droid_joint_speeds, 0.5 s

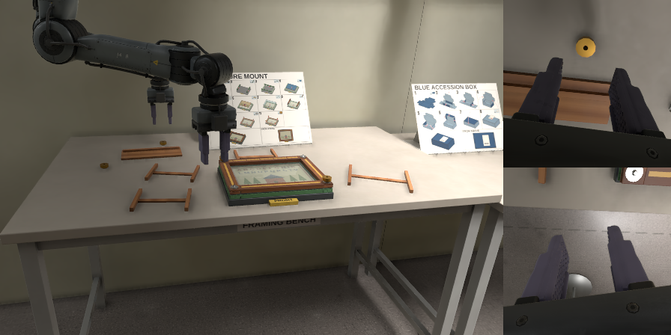R joints -10 -7 29 99 25 -86 37, 300 -420 157, 0 0 -100, 100 -3 0, 40. L joints -12 7 -13 90 -17 -76 -75, 330 182 97, 0 0 -100, 96 -26 0, 47. Torso joints 731. Base. Camera -32 -1250 485, 43 82 -37, 89 -45 3

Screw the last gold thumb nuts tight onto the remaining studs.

[0.00, 0.00, 0.00, 0.00, 0.00, 0.00, 0.00, 0.57, 0.14, 0.05, -0.16, -0.45, 0.10, 0.34, 0.03, 0.50, 0.000, 0.000, 0.000, 0.000]
